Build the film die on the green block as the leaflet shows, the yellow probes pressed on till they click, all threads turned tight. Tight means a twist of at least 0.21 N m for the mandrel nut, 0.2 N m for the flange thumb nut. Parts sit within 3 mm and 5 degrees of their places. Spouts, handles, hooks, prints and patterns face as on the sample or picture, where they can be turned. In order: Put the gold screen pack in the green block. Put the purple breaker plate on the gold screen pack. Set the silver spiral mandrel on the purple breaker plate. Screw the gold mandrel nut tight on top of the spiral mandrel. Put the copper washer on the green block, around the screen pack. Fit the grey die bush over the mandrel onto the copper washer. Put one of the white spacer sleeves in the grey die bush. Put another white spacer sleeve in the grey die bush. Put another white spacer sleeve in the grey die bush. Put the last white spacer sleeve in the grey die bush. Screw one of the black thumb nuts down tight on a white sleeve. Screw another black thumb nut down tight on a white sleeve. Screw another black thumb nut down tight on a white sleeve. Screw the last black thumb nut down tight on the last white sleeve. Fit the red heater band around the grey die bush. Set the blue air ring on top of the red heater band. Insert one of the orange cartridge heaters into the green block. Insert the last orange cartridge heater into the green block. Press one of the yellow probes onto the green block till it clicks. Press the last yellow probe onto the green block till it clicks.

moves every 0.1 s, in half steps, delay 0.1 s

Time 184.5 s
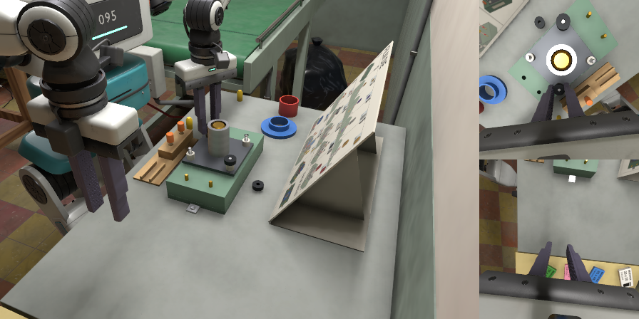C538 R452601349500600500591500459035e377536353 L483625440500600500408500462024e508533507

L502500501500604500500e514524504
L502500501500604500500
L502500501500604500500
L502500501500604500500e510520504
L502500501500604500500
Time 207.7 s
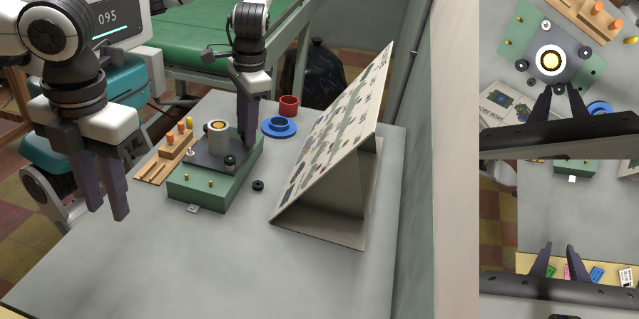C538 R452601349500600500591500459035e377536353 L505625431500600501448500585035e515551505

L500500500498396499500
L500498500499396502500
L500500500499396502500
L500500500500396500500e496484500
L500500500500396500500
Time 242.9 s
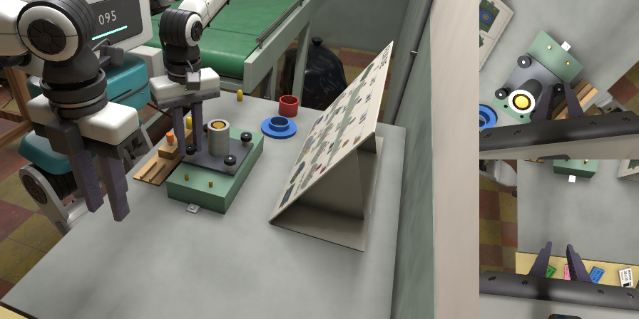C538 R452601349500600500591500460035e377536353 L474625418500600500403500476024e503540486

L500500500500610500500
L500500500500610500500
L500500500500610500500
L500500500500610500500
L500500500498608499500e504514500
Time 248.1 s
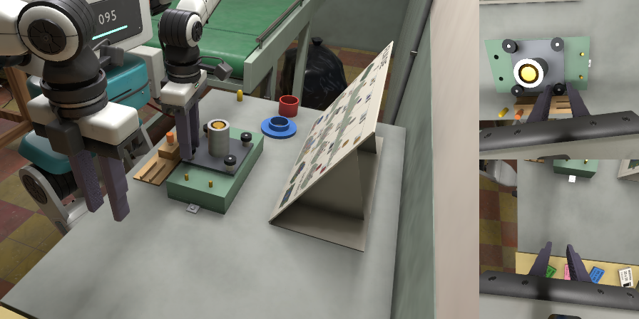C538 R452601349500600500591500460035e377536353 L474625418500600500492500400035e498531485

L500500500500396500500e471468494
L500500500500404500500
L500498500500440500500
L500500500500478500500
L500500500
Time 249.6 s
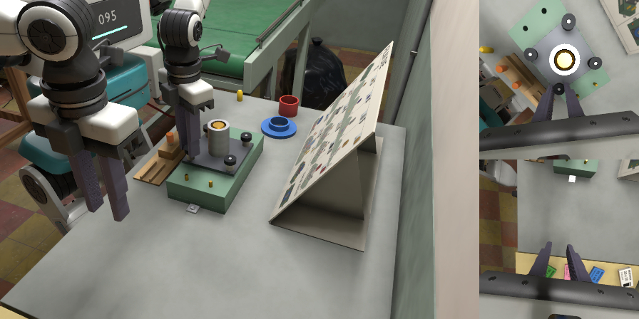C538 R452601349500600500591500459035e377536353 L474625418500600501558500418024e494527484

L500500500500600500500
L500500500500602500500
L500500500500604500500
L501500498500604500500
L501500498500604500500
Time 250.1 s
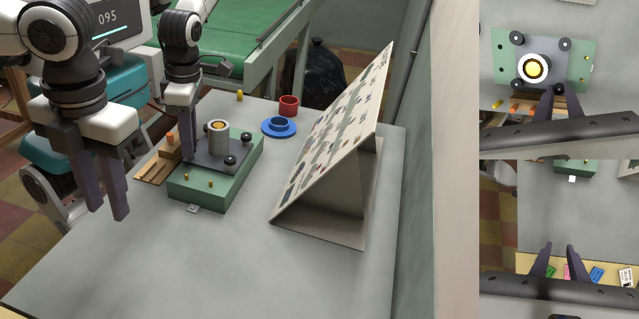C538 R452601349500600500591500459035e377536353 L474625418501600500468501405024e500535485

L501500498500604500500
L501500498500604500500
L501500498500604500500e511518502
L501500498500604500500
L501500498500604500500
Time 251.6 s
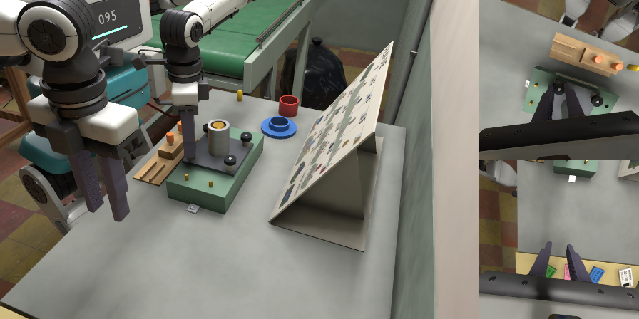C538 R452601349500600500591500459035e377536353 L474625418500600500511500599024e508552486

L500500500500604500500e501508498
L500500500500604500500
L500500500500604500500
L500500500500604500500
L500500500500604500500
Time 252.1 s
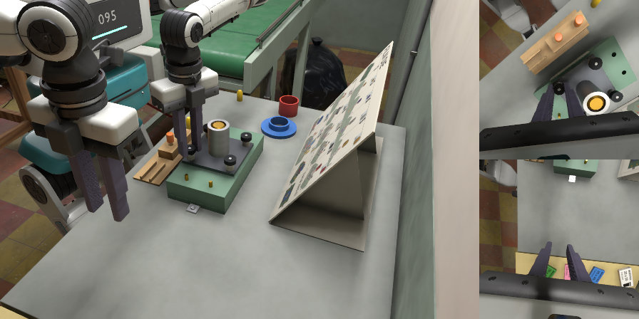C538 R452601349500600500591500459035e377536353 L474625418500600500593500538024e508555485

L500500500500598500500
L500500500500562500500
hold
hold
hold
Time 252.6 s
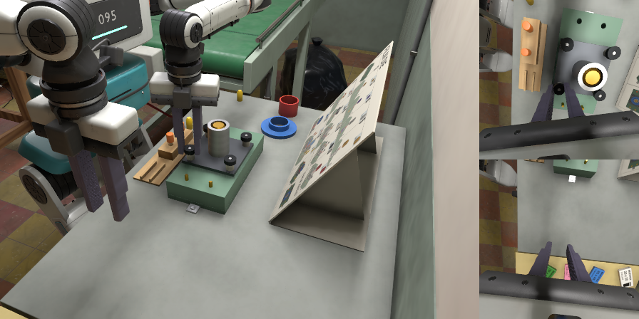C538 R452601349500600500591500459035e377536353 L474625418500600500600500492024e508557485

L500500500500500500511
hold
hold
hold
L500500500500476500500
L500500500500434500500e497484501
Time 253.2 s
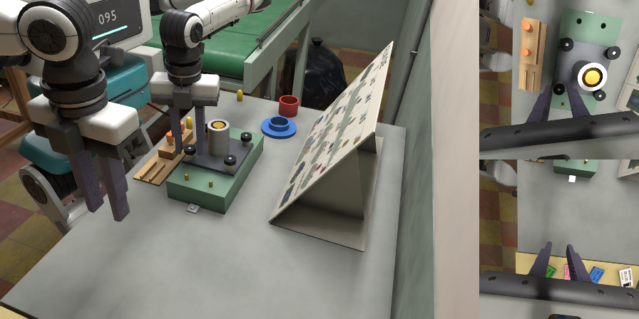C538 R452601349500600500591500460035e377536353 L474625418500600500600500494035e508557485

L500500500500406500500
L500500500500396500500
L499500502500396500500
L500500500500396500500
L500500500500394500500
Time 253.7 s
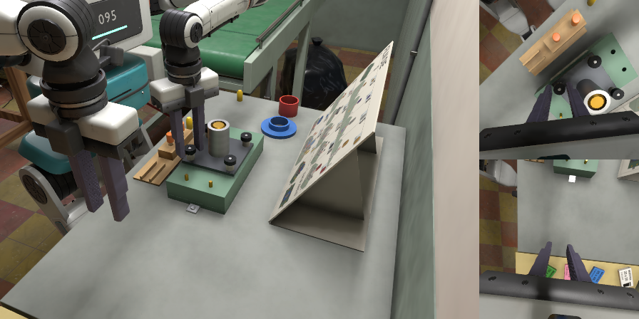C538 R452601349500600500591500460035e377536353 L474625418500600500568500573035e508553485

L500500500500394500500
L500500500500396500500
L500500500499396502500e496480502
L500498500499394502500
L500500500500394500500
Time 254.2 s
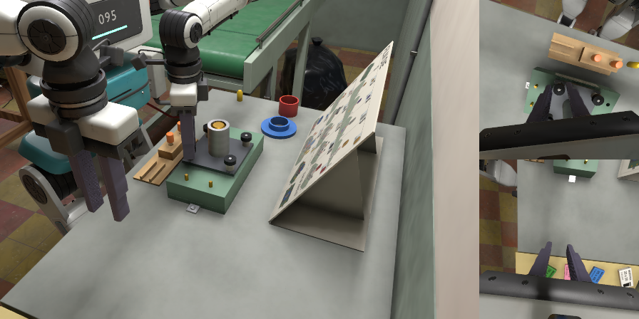C538 R452601349500600500591500460035e377536353 L474625418500600500476500597035e507549486

L500500500500396500500
L500500500500396500500
L500500500500396500500
L501500498500396500500e490476501
L500500500500394500500
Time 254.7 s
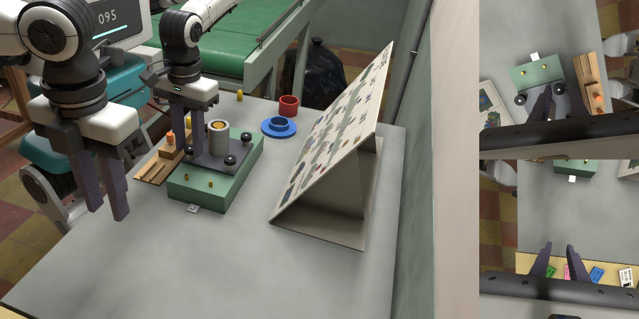C538 R452601349500600500591500459035e377536353 L474625418500600500403500525035e505544486

L500498500500394500500
L500498500500396500500
L500500500500396500500
L500500500500396500500
L500500500500396500500e482470498
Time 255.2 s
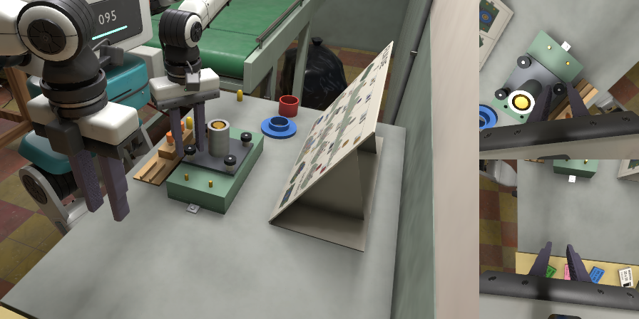C538 R452601349500600500591500459035e377536353 L474625418500600500420500440035e502538485

L500500500500394500500
L498500499500394500500
L500500500500396500500
L500500500500396500500
L499500502500396500500
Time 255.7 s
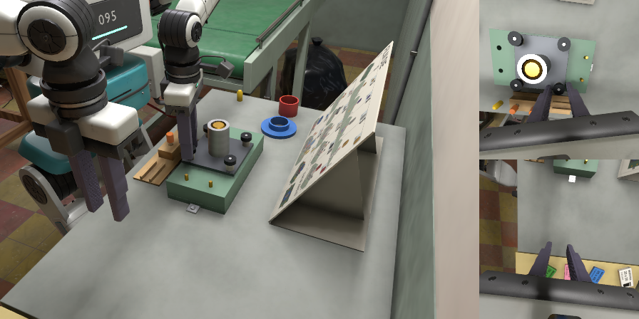C538 R452601349500600500591500459035e377536353 L474625418500600500506500400035e497531485

L499500502500396500500
L500500500500418500500
L500500500500460500500
hold
hold
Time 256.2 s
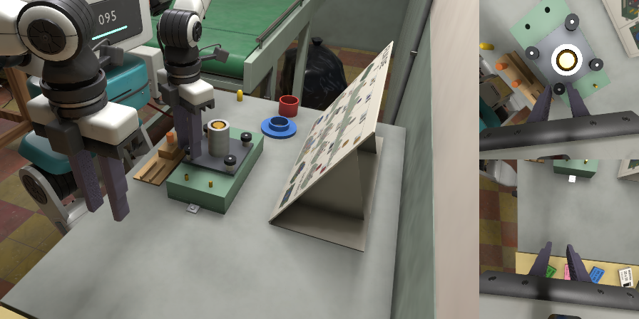C538 R452601349500600500591500459035e377536353 L474625418500600500566500425035e493526484

L500498500500500500465
hold
hold
hold
hold
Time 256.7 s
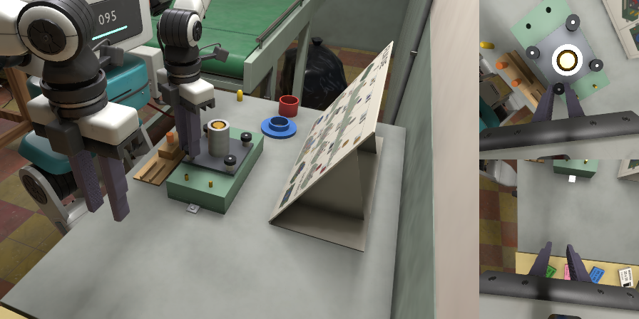C538 R452601349500600500591500460035e377536353 L474625418500600500567500425024e493526484

hold
L500500500500508500500
L500500500500544500500
L500500500500582500500
L500500500500600500500
L500500500500602500500
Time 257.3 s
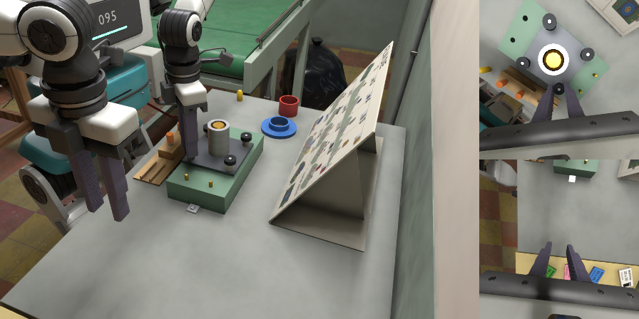C538 R452601349500600500591500459035e377537353 L474625418500600500521500402024e497530485

L500500500500602500500
L500500500500602500500
L500500500500602500500
L500500500500602500500e512520500
L500500500500604500500
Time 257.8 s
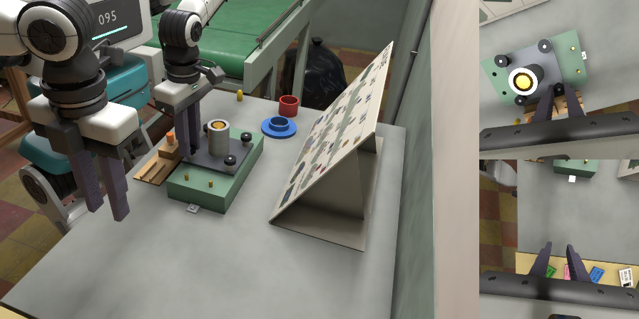C538 R452601349500600500591500459035e377536353 L474625418500600500432500426024e502537485

L500500500500604500500
L500502500500602500500
L500502500500602500500
L500502500500602500500
L500500500500604500500e507516500
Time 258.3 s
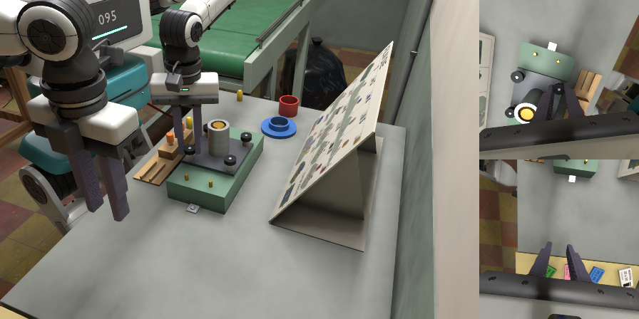C538 R452601349500600500591500459035e377536353 L474625418500600500401500514024e505544486

L500500500500604500500
L500502500498602499500
L500502500498602499500
L500502500500604500500
L500502500500604500500
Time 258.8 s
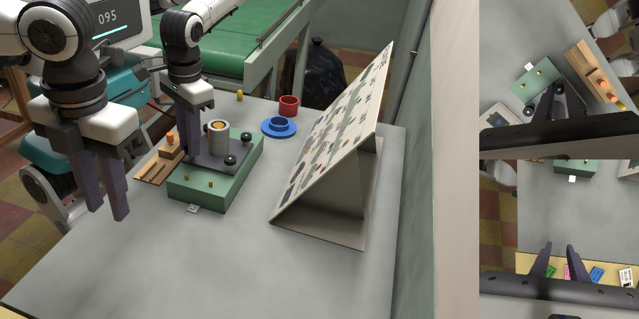C538 R452601349500600500591500460035e377536353 L474625418500600500455500589024e507549486

L500502500500602500500
L500502500500602500500e501508498
L500502500500600500500
L500502500500584500500
L500502500500568500500
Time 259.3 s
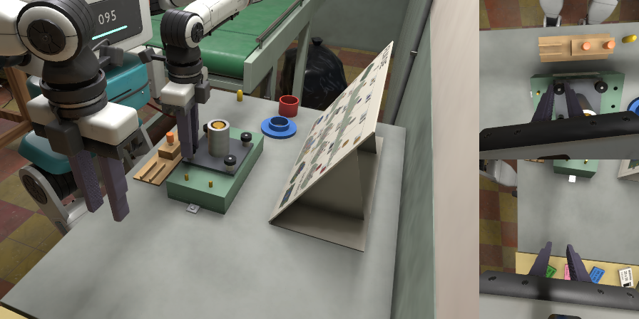C538 R452601349500600500591500459035e377536353 L474625418499600500542500591024e508552486

L499502502500562500500
L499502502500558500500
L499502502500538500500
hold
L500502500500506500500
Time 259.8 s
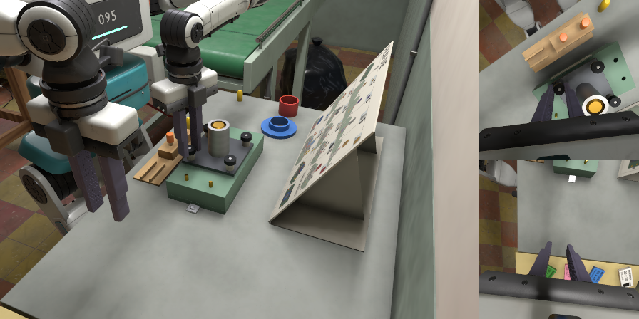C538 R452601349500600500591500459035e377536353 L474625418500600500572500569024e508554485

hold
L500500500500504500511
hold
hold
hold
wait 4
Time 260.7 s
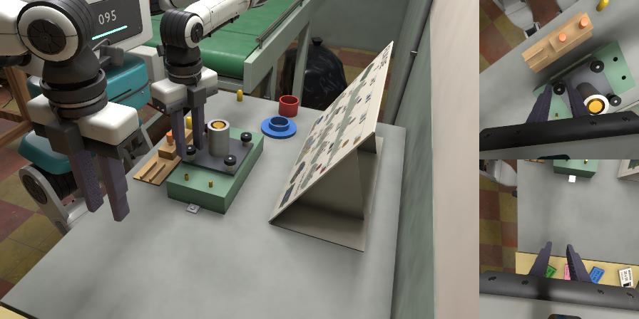C538 R452601349500600500591500459035e377536353 L474625418500600500573500568035e508554485

L500496500
L500476500
L501452503
L506424509500496500500
L514408518500492500500
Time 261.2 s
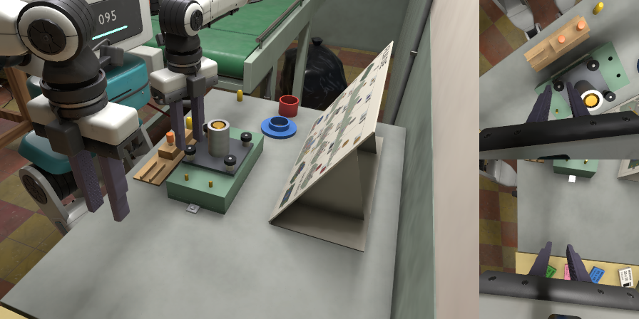C538 R452601349500600500591500459035e377536353 L475612420500600500572500569035e508550487

L532414536500484500500
L549434554500476500500
L560464570500468500500e526480580
L566492576502464501500e528494588
L566514579502464501500e527510590
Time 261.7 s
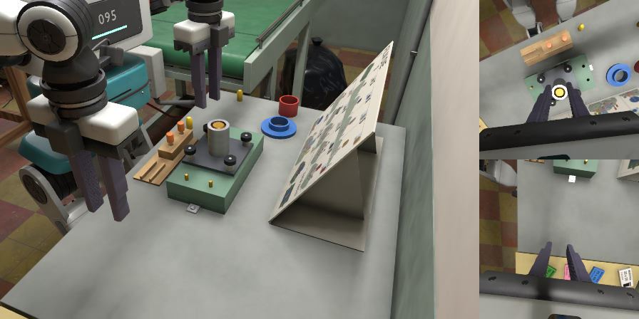C538 R452601349500600500591500460035e377536353 L487601434500600499554501584035e513543505

L569524578503466499500e523518592
L569530578503466499500e517520590
L567530577500464500500
L567530577500464500500
L567530577503464499500
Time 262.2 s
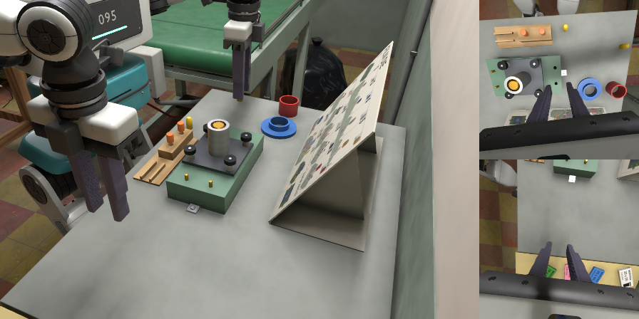C538 R452601349500600500591500459035e377536353 L506608456499600499523501597035e517549531

L567530577503464499500
L566528576500466500500
L566528579501466498500e484520575
L566530579501464498500e480518570
L568528576501464498500e479520564
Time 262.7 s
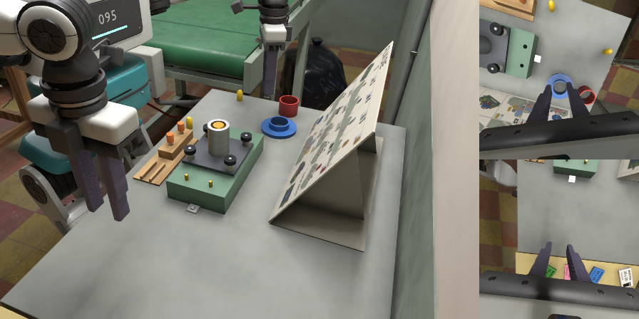C538 R452601349500600500591500460035e377536353 L524616477500600499489501599035e513556552

L568530576500466500500e478524557
L562538571502468501500e480522547
L552546563503472499500
L534546540501482498500
L516542517
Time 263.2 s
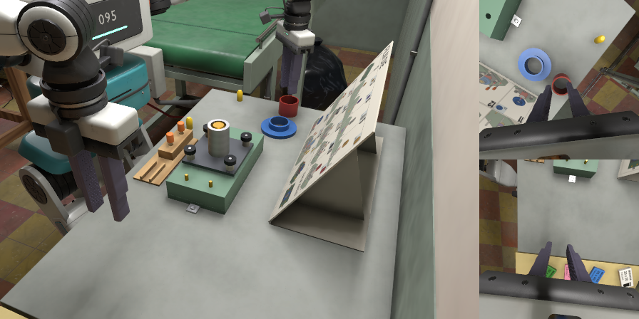C538 R452601349500600500591500459035e377536353 L539627494499600499463500593035e508562563

L504526505501498498500
hold
hold
hold
L501500498500500500535
hold
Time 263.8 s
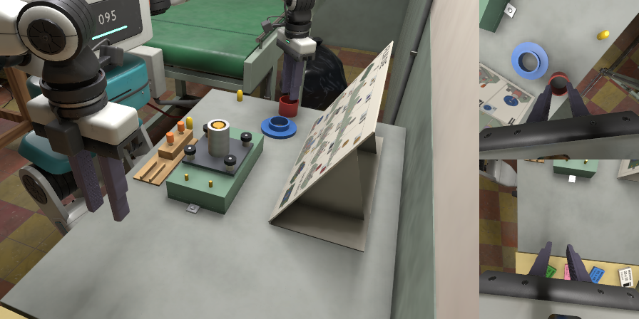C538 R452601349500600500591500459035e377536353 L539631495500600500463500593035e508563564

L500500500
hold
hold
hold
hold
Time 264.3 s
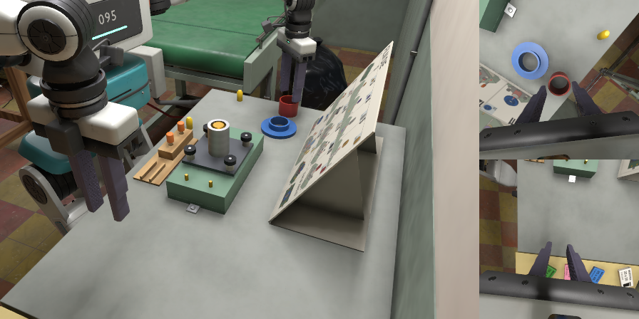C538 R452601349500600500591500460035e377536353 L539631495500600500463500593070e508563564

hold
L500508500
L500522500
L498534499
L498540499
L498536499
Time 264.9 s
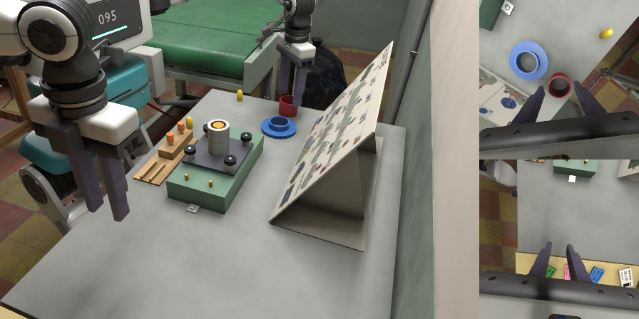C538 R452601349500600500591500460035e377536353 L539636495500600500462500593070e509565564

L500526500
L500514500
L500506500
hold
hold
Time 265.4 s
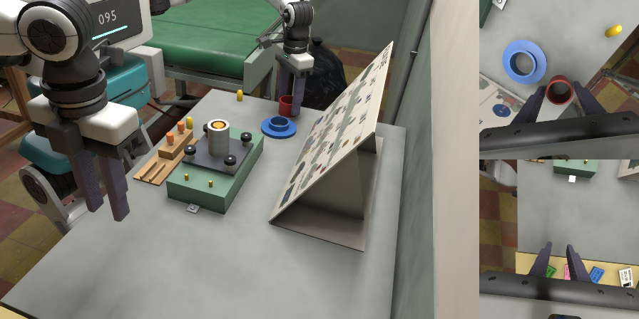C538 R452601349500600500591500459035e377536353 L539641495500600500463500593070e509566563

hold
L499500502500500500460
L500500500500500500460
L500500500500500500460
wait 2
L500500500500500500460
L500500500500500500490
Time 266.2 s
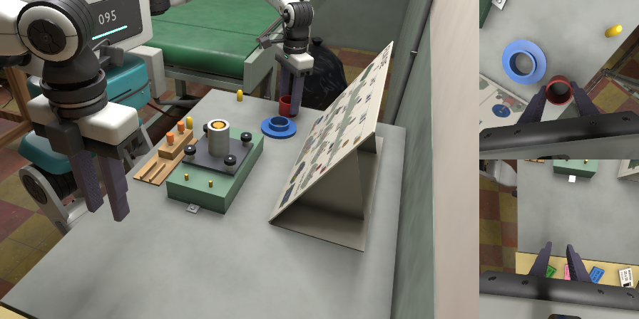C538 R452601349500600500591500459035e377536353 L539641495500600500463500593056e509566564

L500500500500500500490
L498486499500500500490
L498464496
L488442481
L470430458e512470472
L455434436
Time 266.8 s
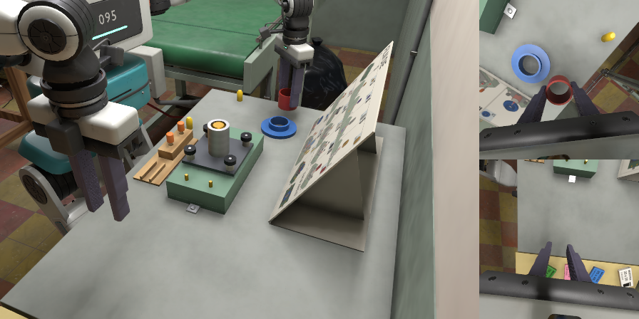C538 R452601349500600500591500459035e377536353 L536630490500600500463500593056e510562561

L446448424
L442460419
L441462416
L441462416e518468426
L441462416
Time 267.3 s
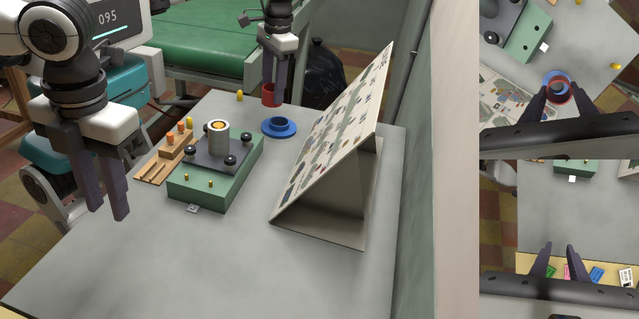C538 R452601349500600500591500460035e377536353 L520618469500600500462500593056e516555543

L441462416
L441462416
L441460416
L440460418e490466414
L440462418e483466414
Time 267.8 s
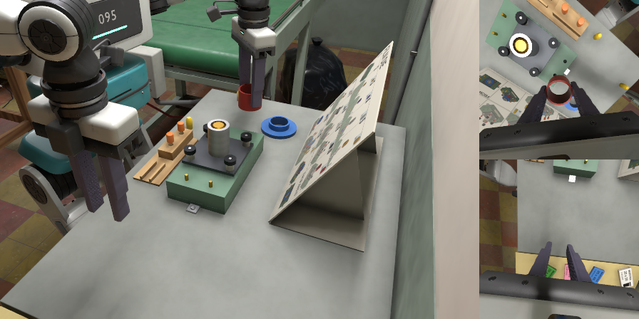C538 R452601349500600500591500460035e377536353 L504608446500600501462500593056e516546520

L441462416e477470412
L445468421e475478419
L450480429e474484428
L462502448
L480524471
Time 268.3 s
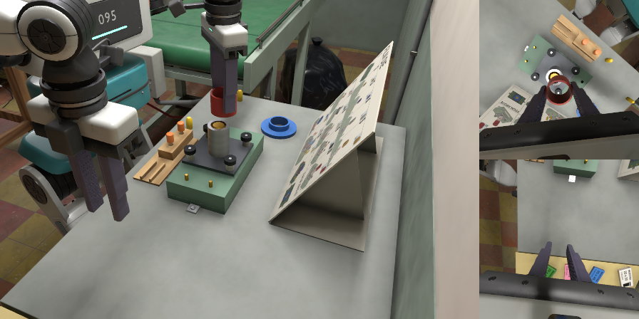C538 R452601349500600500591500459035e377536353 L490602425500600500463500593056e510541498

L493530489
hold
hold
hold
L500504500
L500506500
